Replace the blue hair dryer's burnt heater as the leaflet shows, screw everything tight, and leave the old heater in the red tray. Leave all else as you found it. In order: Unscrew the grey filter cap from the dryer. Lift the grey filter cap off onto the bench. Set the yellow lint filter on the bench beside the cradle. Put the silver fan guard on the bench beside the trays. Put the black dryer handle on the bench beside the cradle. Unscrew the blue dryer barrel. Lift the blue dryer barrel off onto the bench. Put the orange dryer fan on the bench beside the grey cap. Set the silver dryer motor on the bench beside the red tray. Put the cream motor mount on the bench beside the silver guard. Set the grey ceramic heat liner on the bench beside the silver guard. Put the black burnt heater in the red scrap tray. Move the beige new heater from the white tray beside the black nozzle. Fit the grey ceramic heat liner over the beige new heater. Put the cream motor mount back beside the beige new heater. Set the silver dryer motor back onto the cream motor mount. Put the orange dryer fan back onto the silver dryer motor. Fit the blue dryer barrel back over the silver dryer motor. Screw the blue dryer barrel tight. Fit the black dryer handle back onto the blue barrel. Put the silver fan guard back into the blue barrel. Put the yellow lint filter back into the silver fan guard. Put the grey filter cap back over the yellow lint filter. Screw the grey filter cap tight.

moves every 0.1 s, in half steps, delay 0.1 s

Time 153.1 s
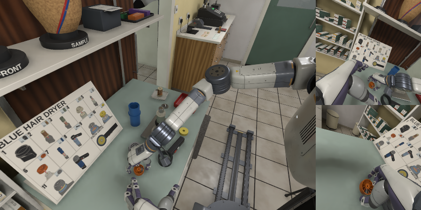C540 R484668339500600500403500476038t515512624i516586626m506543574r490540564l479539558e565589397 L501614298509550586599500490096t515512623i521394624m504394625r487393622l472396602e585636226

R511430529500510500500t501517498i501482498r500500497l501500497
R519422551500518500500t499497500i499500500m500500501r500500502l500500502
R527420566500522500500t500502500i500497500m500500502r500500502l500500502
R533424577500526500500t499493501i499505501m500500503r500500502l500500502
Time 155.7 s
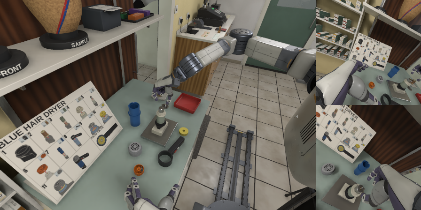C540 R508619398500600500410500544026t515518624i515575625m506543575r490540566l479539560e595563440 L501614298509550586599500490096t515512623i521394624m504394625r487393622l472396602e585636226

R501552502
R501558502e498526497
R500548500e499516498
R500534500
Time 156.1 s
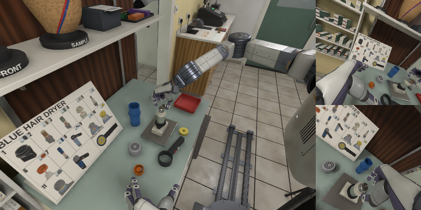C540 R508628398500600499410500544026t515518624i515575625m506543575r490540566l479539560e595568440 L501614298509550586599500490096t515512623i521394624m504394625r487393622l472396602e585636226

R500516500
hold
hold
Rt500506500i500494500
Rt500512500i500488500
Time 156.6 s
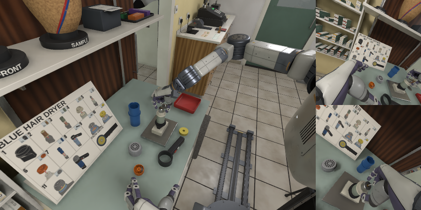C540 R508632398500600500410500544026t515518624i515575625m506543575r490540566l479539560e595569440 L501614298509550586599500490096t515512623i521394624m504394625r487393622l472396602e585636226

Ri500488500
Rt500501500i500498500
Rt501505499i501494498m500500498r500500499l500500499
Rt501512497i502488496m500500497r500500497l501500497
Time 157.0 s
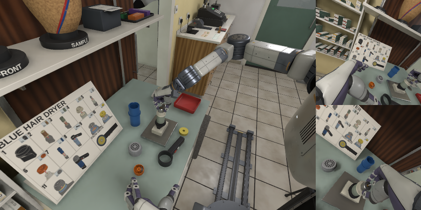C540 R508632398500600500410500544013t515527624i515566626m506543575r490540566l479539560e595569440 L501614298509550586599500490096t515512623i521394624m504394625r487393622l472396602e585636226

Rt501516495i502484495
Ri502486496m500500497r500500497
Rt501516495i502484495m500500497r500500497l501500498
Rt502516496m500500497l500500498
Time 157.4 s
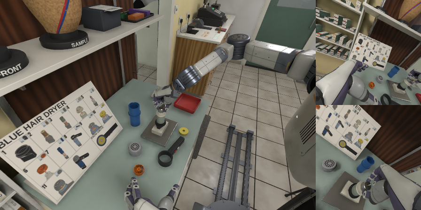C540 R508632398500600499410500544011t515528624i515565625m506543571r490540563l479539557e595569440 L501614298509550586599500490096t515512623i521394624m504394625r487393622l472396602e585636226

Rm500500497r500500497l500500498
Rm500500497r500500497l500500498
R500490500
R500474500m500500497r499501497l500501498
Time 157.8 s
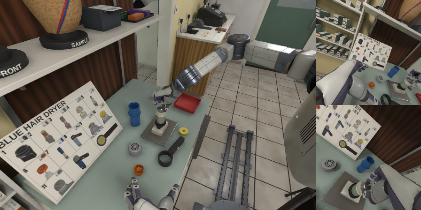C540 R508632398500600499410500544011t515528624i515565625m507544568r491540560l479539554e595569440 L501614298509550586599500490096t515512623i521394624m504394625r487393622l472396602e585636226

R501456502
R509446506
R524458517m500501498r500501499l500501499
R545488532
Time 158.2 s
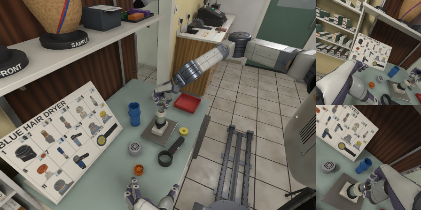C540 R509625399500600499410500544011t515528624i515565625m507544565r490541557l479540552e596566441 L501614298509550586599500490096t515512623i521394624m504394625r487393622l472396602e585636226

R562524547e566508534
R571554552m500501499r500501499l500501499e577516536
R572570554500498500500e578524531
R570582551e577530526
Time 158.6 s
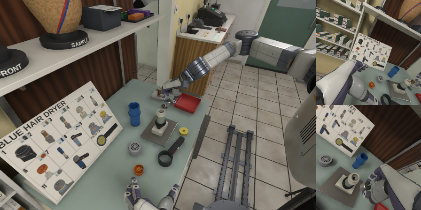C540 R519627406500600500410500544012t515528624i515565625m507545563r490542556l478541551e607567447 L501614298509550586599500490096t515512623i521394624m504394625r487393622l472396602e585636226

R566584549e573532520
R564588545e570530516
R560590543e561530511
R556594541e553532506
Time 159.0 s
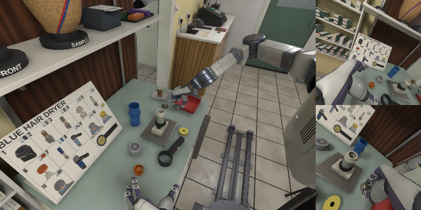C540 R532643416500600500410500543012t515528624i515565625m507545563r490542556l478542551e621573451 L501614298509550586599500490096t515512623i521394624m504394625r487393622l472396602e585636226

R543588533e538530502
R531578522e520528498
R515558511
R506540505
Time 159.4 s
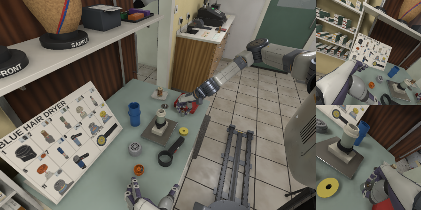C540 R541660422500600500410500543012t515528624i515565625m507545563r490542556l478542551e629578452 L501614298509550586599500490096t515512623i521394624m504394625r487393622l472396602e585636226

R500524500
hold
hold
hold
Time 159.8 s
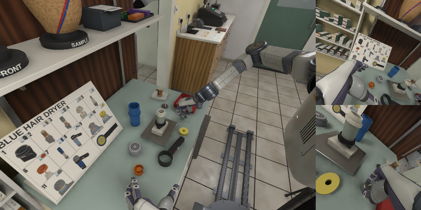C540 R541665423500600500410500543012t515528624i515565625m507545563r490542556l478542551e629581451 L501614298509550586599500490096t515512623i521394624m504394625r487393622l472396602e585636226

R500502500
Rt500512497i502488497r500501500
Rt500504499i501496499r500501500
Rt500499500i500501500r500499500
Rt500497500i500503500r500499500
Rt501495500i500505500
Rt501492500i500507500m500499505r500499504l501498504
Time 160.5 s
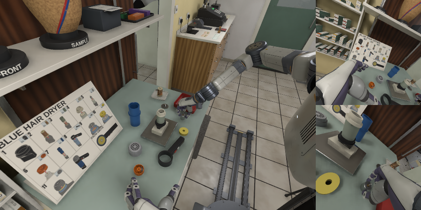C540 R542666423500600500410500543016t515526624i515567625m507545563r490542556l478542551e629581451 L501614298509550586599500490096t515512623i521394624m504394625r487393622l472396602e585636226

Rt500494500m500498507l500499503
R500498500t500497500m500499508r500499507l501498506
Rm500500506l500499503
Rm500500505r500499504l500500503
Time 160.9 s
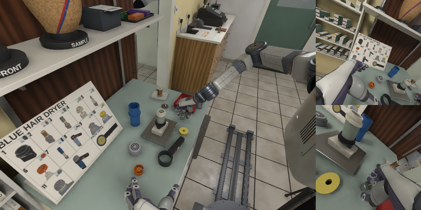C540 R542666423500600500410500543024t515520624i515574625m507544570r490541562l478540556e629581451 L501614298509550586599500490096t515512623i521394624m504394625r487393622l472396602e585636226

R500496500r500500502l500500502
R500480500r500500502
R500462500r500500502
R500442500l500500501
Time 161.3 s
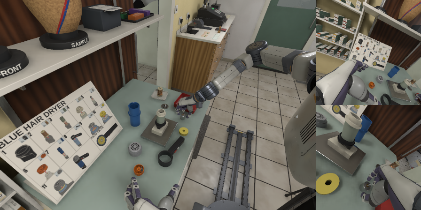C540 R541663423500600500410500543024t515520624i515574625m507543574r490540565l478540558e629581451 L501614298509550586599500490096t515512623i521394624m504394625r487393622l472396602e585636226

R498430497500498500500t500495500i500505500
R485416489500490500500e499460506
R471410479500482500500l501500501e489456505
R455414468500474500500e471458501
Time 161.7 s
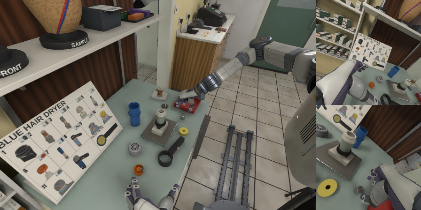C540 R540649422499600500408500540030t515516624i515578625m507544574r490540566l478540559e631575453 L501614298509550586599500490096t515512623i521394624m504394625r487393622l472396602e585636226

R447420459500468500500
R439428455500464500500
R435436453500462500500
R431444451500460500500
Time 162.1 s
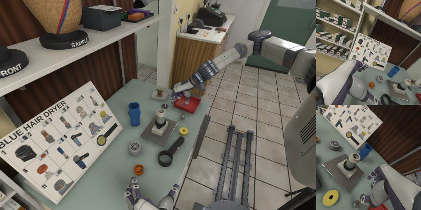C540 R530634414500600500402500520031t515515624i515579625m507544574r490540566l479540560e625568453 L501614298509550586599500490096t515512623i521394624m504394625r487393622l472396602e585636226

R430448449500458500500
R428458446500456500500
R429468448500458500500e431478475 Le502500499
R439490455500464500500e438492475
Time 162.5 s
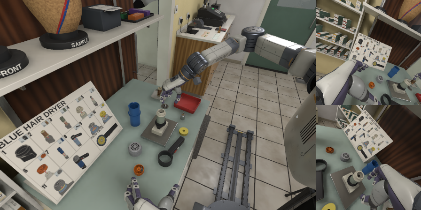C540 R516625404500600500400500492031t515515624i515579625m507544574r490540566l479540560e612563449 L501614298509550586599500490096t515512623i521394624m504394625r487393622l472396602e585636226

R453510467500472500500e451502479
R475526481498484501500e471510486
R490526493e488512494
R500518500
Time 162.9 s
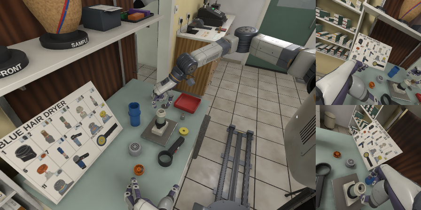C540 R508627398500600500403500475031t515515624i515579625m507544574r490540566l479540560e602563445 L501614298509550586599500490096t515512623i521394624m504394625r487393622l472396602e585636226

R503508500501500502500
hold
R500500500
hold
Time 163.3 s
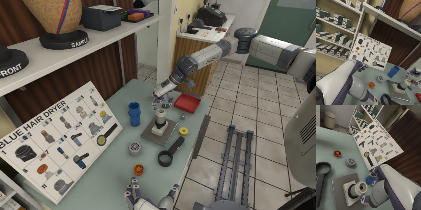C540 R508629398499600500403499475031t515515624i515579625m507544574r490540566l479540560e602564445 L501614298509550586599500490096t515512623i521394624m504394625r487393622l472396602e585636226

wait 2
R499516498499500498500
R499532498
R499538498
R498530501
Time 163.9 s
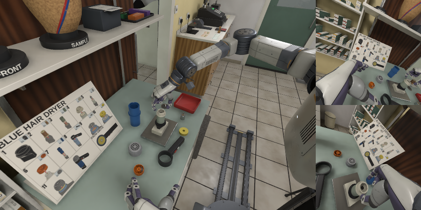C540 R508631398500600500403500475031t515515624i515579625m507544574r490540566l479540560e602565445 L501614298509550586599500490096t515512623i521394624m504394625r487393622l472396602e585636226

R500518500
hold
hold
Rt500506500i500494500
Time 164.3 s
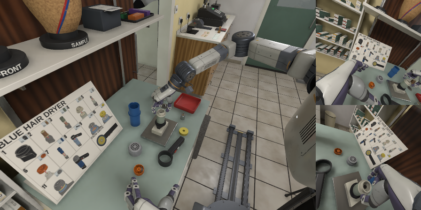C540 R508635398500600500403500475031t515515624i515579625m507544574r490540566l479540560e601567444 L501614298509550586599500490096t515512623i521394624m504394625r487393622l472396602e585636226

Rt500512500i500488500
Rt500508500i500491500
Ri500496500r500500499l500500499
Rt500509498i501491498m500500497r500500497l500500498
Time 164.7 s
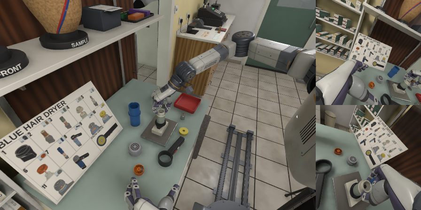C540 R508635398500600500403500475019t515523624i515570625m507544574r490540566l479540560e601567444 L501614298509550586599500490096t515512623i521394624m504394625r487393622l472396602e585636226

Rt501516496i502485496l500500497
Rm500500497r500500497
Rt501516496i502484496m500500497r500500497l501500498
Rm500500497l501501498
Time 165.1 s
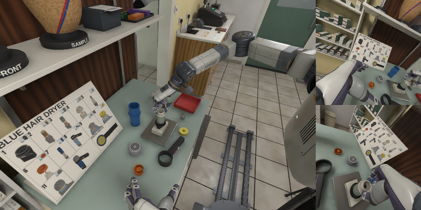C540 R508635398500600500403500475017t515525624i515569625m507544571r490540563l479540557e601567444 L501614298509550586599500490096t515512623i521394624m504394625r487393622l472396602e585636226

Rm500500497r500500497l501501498
Rm500500497r500500497l500500498
hold
R500490500m500500497r499501497l500500498
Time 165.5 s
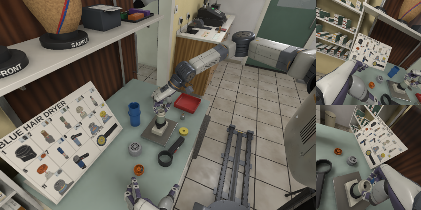C540 R508635398500600500403500475017t515525624i515569625m507544567r491540560l479540554e601567444 L501614298509550586599500490096t515512623i521394624m504394625r487393622l472396602e585636226

R500476500
R495466513
R489466532m500501498r500501499l500501498
R479482561
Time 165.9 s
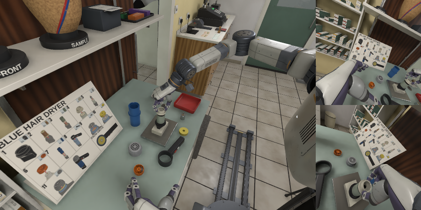C540 R508632399500600500403500475017t515525624i515569625m507544565r490541557l479540552e602566445 L501614298509550586599500490096t515512623i521394624m504394625r487393622l472396602e585636226

R472504581
R466528595r500502499e499516498
R465542596e490526493
R466552595e485536489
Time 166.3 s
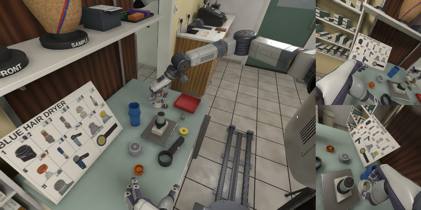C540 R503631412500600499403500475017t515525624i515569625m507545563r490542556l478541551e602567445 L501614298509550586599500490096t515512623i521394624m504394625r487393622l472396602e585636226

R469560588e481546484
R473570580e473546480
R474576574e469552473
R477582565
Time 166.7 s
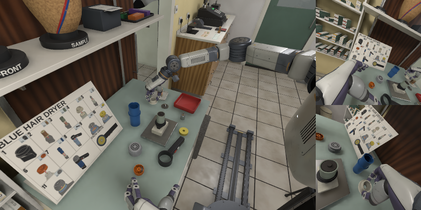C540 R497642430501600499403500475017t515525624i515569625m507545563r490543556l478541551e599574442 L501614298509550586599500490096t515512623i521394624m504394625r487393622l472396602e585636226

R481590553
R488586535
R494574519
R499554508
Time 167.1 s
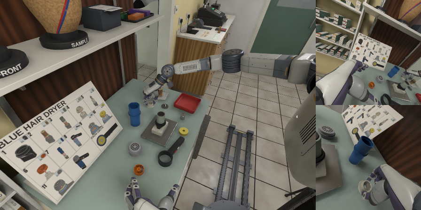C540 R493659440501600499403500475017t515525624i515569625m507545563r490543556l478541551e592586434 L501614298509550586599500490096t515512623i521394624m504394625r487393622l472396602e585636226

R500536503
R498520501
R500510500
hold
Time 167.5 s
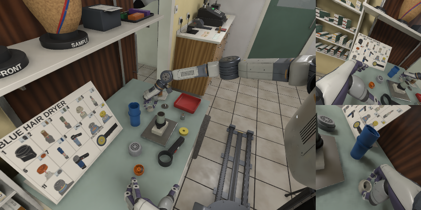C540 R493667441500600499403500475017t515525624i515569625m507545563r490543556l478541551e589592430 L501614298509550586599500490096t515512623i521394624m504394625r487393622l472396602e585636226

hold
Lm500501500
Li498500500m500515500r500508501l500501501
Li496500500m500547485r500538496l502520507
Li495500500m501555465r502563471l505552498
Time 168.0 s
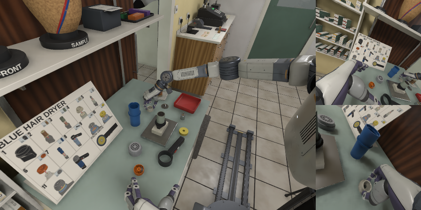C540 R493667441500600500403500475017t515525624i515569625m507545563r490543556l478541551e589592430 L501614298509550586599500490096t515512623i521394624m504397625r487395622l472396602e585636226

Lm502543453r502554450l507563471
Li498500500m502518464r502528451l505542452
Lr501505472
Lm501501494l500500482
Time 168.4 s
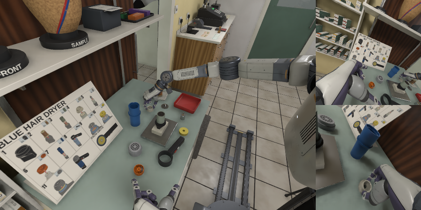C540 R493667441500600500403500475017t515525624i515569625m507545563r490543556l478541551e590592430 L501614298509550586599500490072t515512623i516396624m506455580r489460577l479462579e585636226

Lr500499497
Rt501508498i501492498 L500504514t500489501i500511501r500500498l501500498
Rt500499500i500499500 L500510539r500500499
R498500501t500498500i500502500 L504516568t500492501
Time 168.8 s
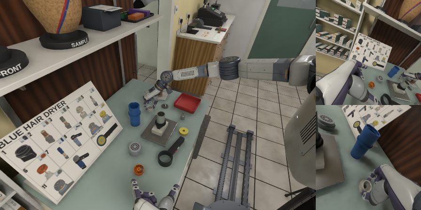C540 R493667441500600500403500475017t515525624i515569625m507545563r490543556l478541551e590592430 L501615299509550586599500490068t515510624i516397625m507456575r490459567l478461561e585636226

Rt500496500i500504500 L505522590503500500500t500495500i500504500
R498488501t500494500i500508500m500499503r500499502l500499501 L506524601t500491501i500510501m500500499r500500499l500500499
R500472500t500493500m500500506r500497503l500498505 L505526604t500497500i499502500m499500500r501500500
R503450490t500491500i500509500m500500506r500498506 L506524606502500499500r501500500e492528582
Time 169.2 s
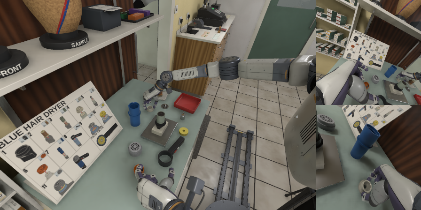C540 R493667441500600499403500475024t515520624i515573625m507544564r490543556l478541551e589592430 L502618314509549587599500490051t515499625i516409625m507456574r490460566l479461560e583640235

R510432473m499500506r500499504e530448542 L506526606r500500501
R519422450m499499505 L508524605503500500500i500498500
R526422433m500499504r500500502l501500502 L507524603r499500500e485510552
R530426418 L508524605503498500500m501500500e472502530
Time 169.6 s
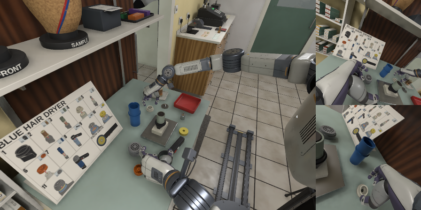C540 R494655437500600500403500475036t515512624i515582625m506544571r490541561l478539556e595583437 L503623334509548587599500489051t515498624i515408625m506456574r490460566l479461559e582645251

R529430413r500500502 L504526603e462498522
R530434408m500500501r500500502l500500502 L504530603e458496524
R531438409r500500502 L504536600502500499500e463496531
R531444409r500500502l500500502 L508544595e466496529
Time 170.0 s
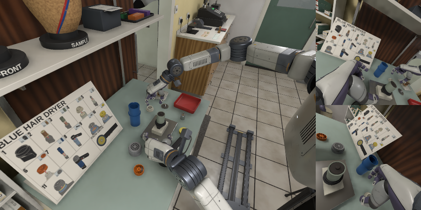C540 R500642421500600500403500475036t515511624i515582625m507543574r490541564l479539558e601572443 L504628355509547588600500490051t515498624i515408625m507456574r490460566l479461559e575645256

R531446409 L509552592e464494525
R529456416 L509556582e463492521
R523470435 L507556569e476494525
R514490458 L505550555e483496524
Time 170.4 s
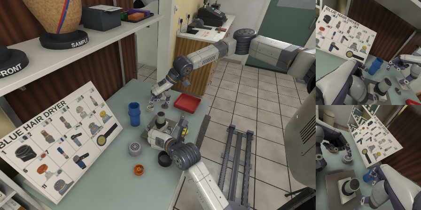C540 R506631404500600500403500475037t515511624i515582625m506543574r490541566l479539560e602564445 L505637373509546588599500490051t515498624i515408625m507456574r490460566l479461559e568644262

R508506480 L505540545e489498522
R504516495 L504524529
L500512514
L500502503
